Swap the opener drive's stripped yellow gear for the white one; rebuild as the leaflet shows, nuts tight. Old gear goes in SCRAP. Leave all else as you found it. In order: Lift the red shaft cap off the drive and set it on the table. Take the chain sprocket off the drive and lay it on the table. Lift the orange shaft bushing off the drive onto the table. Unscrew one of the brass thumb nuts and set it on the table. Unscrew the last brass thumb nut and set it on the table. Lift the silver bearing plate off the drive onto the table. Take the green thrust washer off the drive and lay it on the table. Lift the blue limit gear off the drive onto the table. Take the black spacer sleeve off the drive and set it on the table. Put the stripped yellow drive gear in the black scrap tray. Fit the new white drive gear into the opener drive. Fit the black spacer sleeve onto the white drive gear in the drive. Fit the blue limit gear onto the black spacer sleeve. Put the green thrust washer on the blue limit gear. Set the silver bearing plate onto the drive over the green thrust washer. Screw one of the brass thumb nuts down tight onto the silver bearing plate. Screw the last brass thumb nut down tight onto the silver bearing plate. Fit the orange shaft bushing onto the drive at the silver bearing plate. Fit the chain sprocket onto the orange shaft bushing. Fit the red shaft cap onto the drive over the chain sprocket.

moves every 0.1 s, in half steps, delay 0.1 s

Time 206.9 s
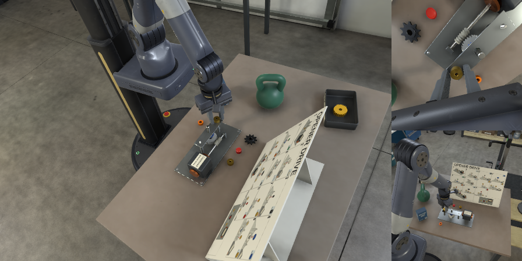C550 R484681415499600500409500459028e457552452

R500498500500500500472
hold
hold
hold
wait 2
R498500500500548498500
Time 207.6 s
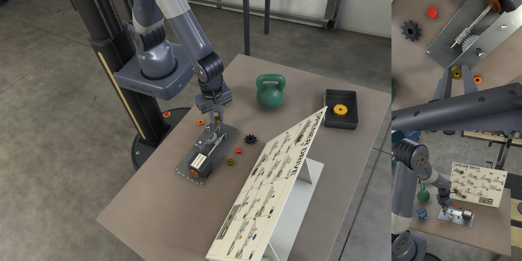C550 R485681415499600500409500459022e457552452

R498500500500594498500
R498500500500612498500
R500500502500612498500
R500500500498612498500
R500500500498612498500
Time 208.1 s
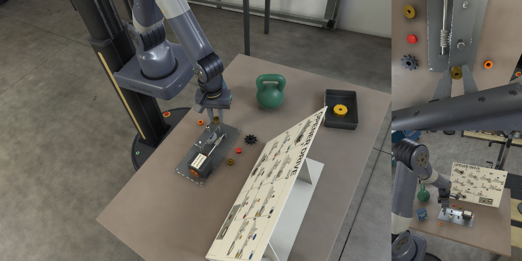C550 R484681415499600500405499532022e457552452

R500500500498614498500
R500500500498612498500
R500500500498612498500
R500500500498614498500
R500500500498614498500
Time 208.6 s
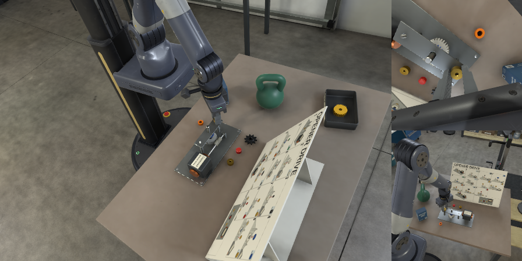C550 R484681415499600501480499598022e457552452

R500500500498612500500
R500500498498612500500
R500500498498610500500
R500500498498612500500
R500500498498612500500
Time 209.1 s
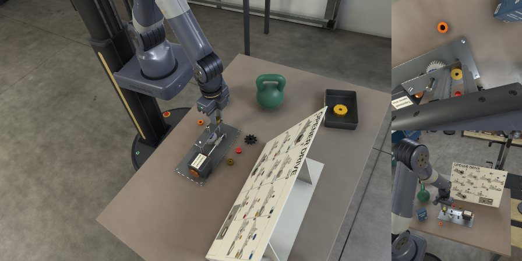C550 R484681415500600501575500566022e457552452

R500500498498612500500
R500500498498614500500
R500500498498612500500
R498500498498612500500
R498500498498610500500
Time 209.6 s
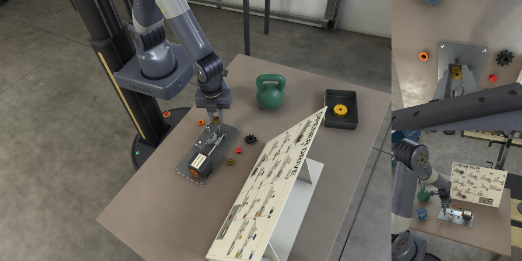C550 R485681415500600501595500468022e457552452

R498500498500614500500
R498500498500614500500
R498500498498614500500
R498500498500612500500
R498500500500612500500
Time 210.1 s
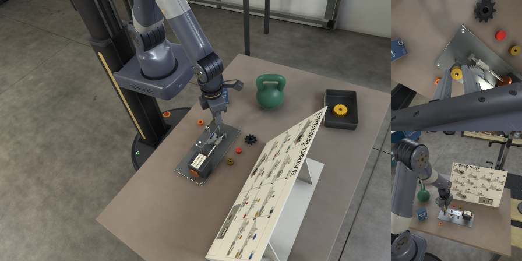C550 R485681415500600500521500402022e457552452

R498500500500610500500
R498500500500606500510
R498500500500566500506
R498500500500524500500
hold
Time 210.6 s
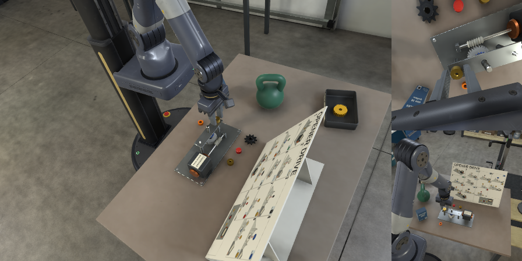C550 R485681415500600500436500423031e457552452

R500500500500492500500
R500500500500452500500
R500498502500412500500
R498498502500392500500
R498500500500390500500
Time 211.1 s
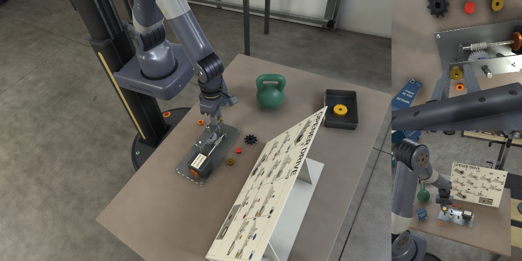C550 R485681415500600500463500407028e457552452

R498500500500388500500
R500498500500390500500
R500498500500388500500
R500500500500386500500
R498500502500388500500
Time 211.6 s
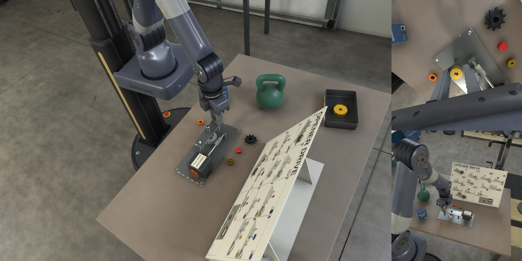C550 R485681415500600500562500421028e457552452

R498500502500388500500
R500498500500388500500
R500498500500390500500
R500500500500390500500
R498500500500388502500
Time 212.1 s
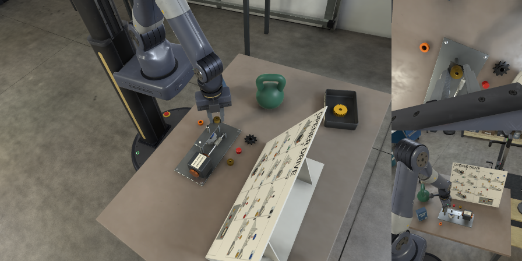C550 R485681415500600500599500514028e457552452

R500500500500388502500
R500498500500390500500
R498500500500386500500
R498500502500388500500
R500500502500388500500
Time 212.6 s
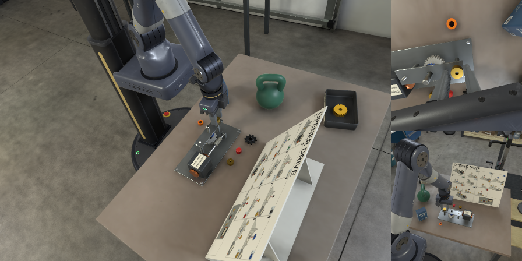C550 R485681415500600500548500588028e457552452

R500498500500386500500
R500498500500386500500
R498498500500388500500
R498500500500390500500
R500500500500390500500
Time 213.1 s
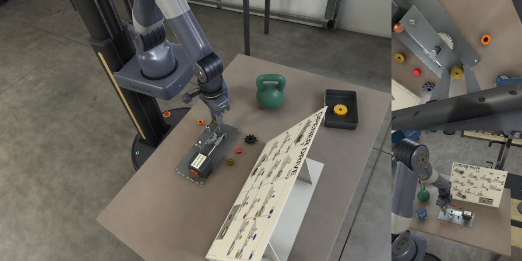C550 R485681415500600500439500579028e457552452

R500500500498388500500
R498500502498388500500
R498498502500388502500
R500498500500396502500
R500500500500432500500
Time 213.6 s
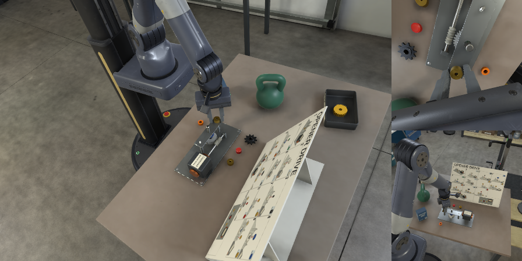C550 R484681415500600500401500488028e457552452

hold
R498500500500496500500
R500498500500500500472
hold
hold
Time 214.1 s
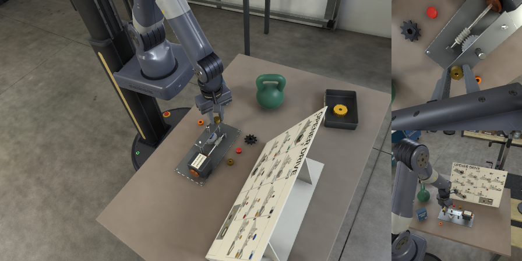C550 R485681415500600500409500459023e457552452

hold
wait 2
R498498500500546500500
R498498500500592500500
R500498500500612498500
R500498500500610498500
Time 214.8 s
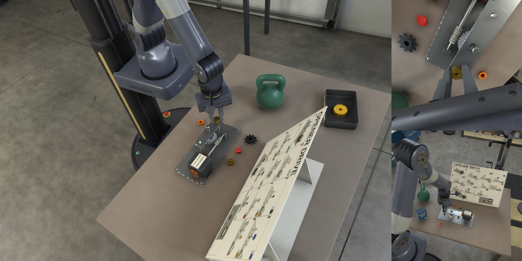C550 R484681415500600500400500492022e457552452

R500498500498612498500
R500498500498612498500
R500498500498610498500
R500498500498612498500
R500498500498614498500
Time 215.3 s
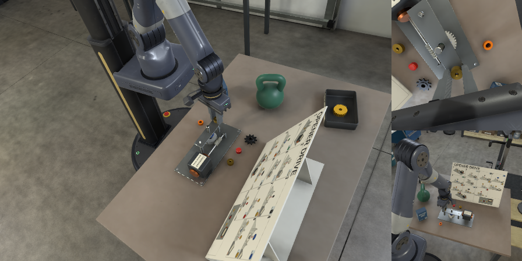C550 R484681415499600500442499581022e457552452

R500498500498614498500
R500498500498614498500
R500498500498614498500
R500498498498614500500
R500498498498612500500
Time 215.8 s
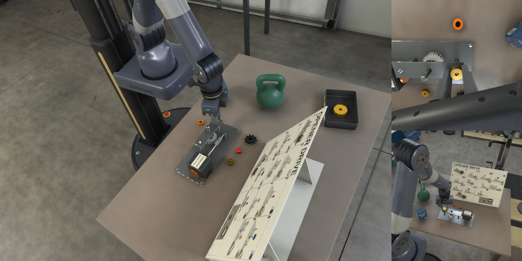C550 R484681415500600501542500591022e457552452

R500498498498614500500
R500498498498612500500
R500498498498612500500
R500498498498610500500
R500498498498612500500
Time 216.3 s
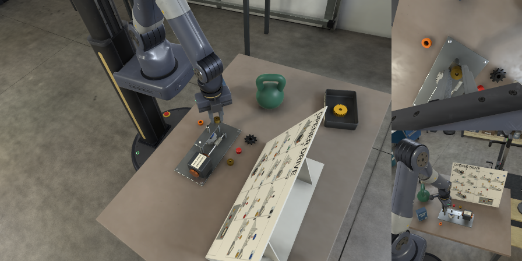C550 R484681415500600501600500509022e457552452

R498498498498612500500
R498498498498612500500
R498498498498612500500
R498498498498612500500
R498498498498612500500
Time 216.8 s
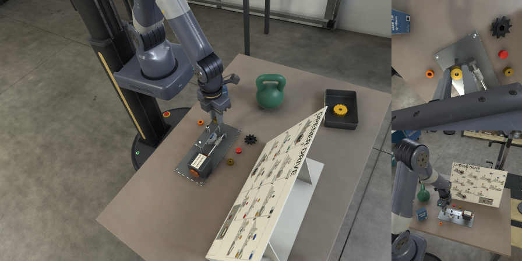C550 R485681415500600501558500419022e457552452

R498498500498614500500
R498498500498614500500
R498498500500612500500
R498498500500604500510
R498498500498566500506
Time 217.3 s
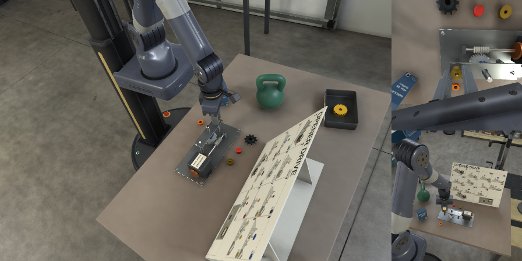C550 R485681415500600500459500409022e457552452

R498498500500526500500
R500500500500504500500
R500500500500492500500
R500500502500452500500
R498500502500412500500
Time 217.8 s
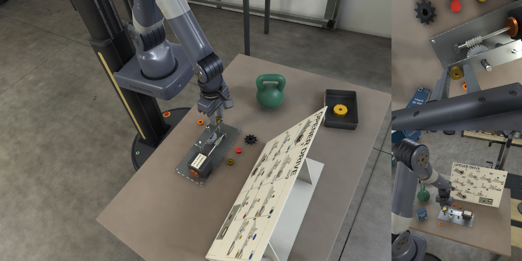C550 R485681415500600500436500423028e457552452

R498500500500392500500
R500498500500390500500
R500498500500390500500
R500500500500386502500
R498500500500386502500
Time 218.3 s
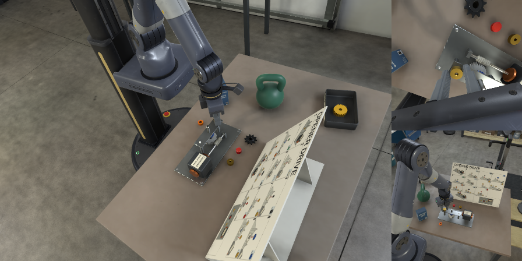C550 R485681415500600500524500403028e457552452

R500500502500388500500
R498498502500388500500
R498498500500386500500
R500500500500390500500
R500500500500390500500
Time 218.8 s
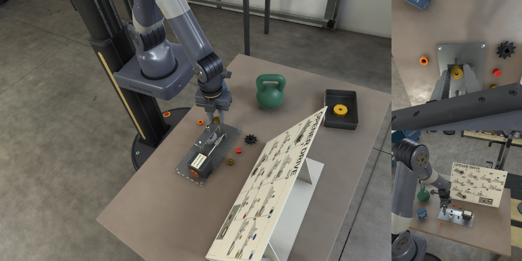C550 R484681415500600500596500473028e457552452

R500500500500388502500
R498498500500388502500
R500498500500386500500
R500498500500388500500
R498500502500390500500
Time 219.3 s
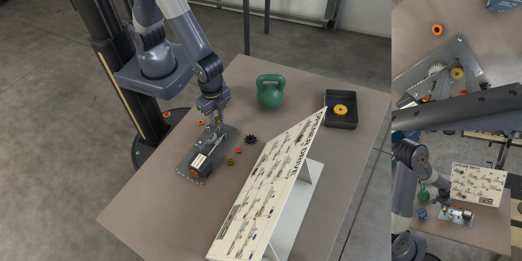C550 R485681415500600500572500570028e457552452

R498500502500386502500
R500500500500386502500
R500500500500388500500
R498498500500388500500
R498498500500388500500
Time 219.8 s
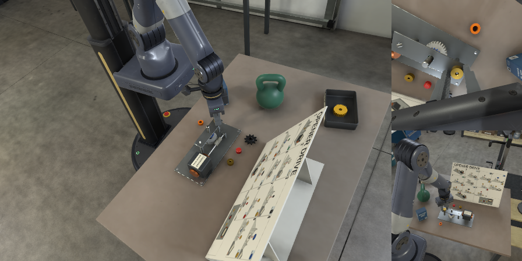C550 R485681415500600500477500597028e457552452

R500500500500386500500
R500500500500388502500
R500498500500388502500
R500498502500390500500
R498500502500386500500
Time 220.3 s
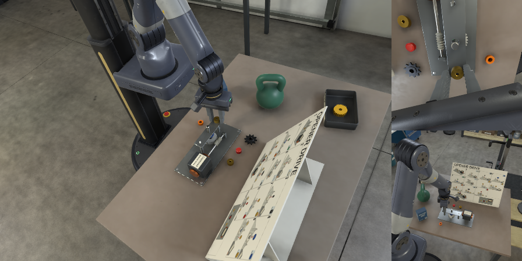C550 R485681415499600500404499529028e457552452

R498500500500394500500
R500500500500434500500
R500498500500476500500
hold
R498500500500500500472
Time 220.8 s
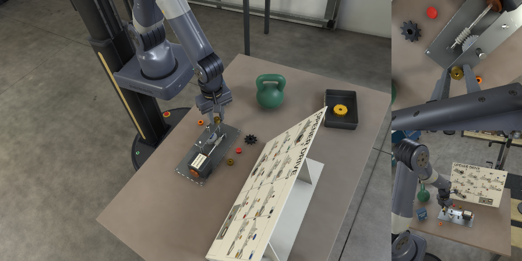C550 R485681415500600500409500459028e457552452

hold
hold
hold
hold
hold
R498500502500548500500
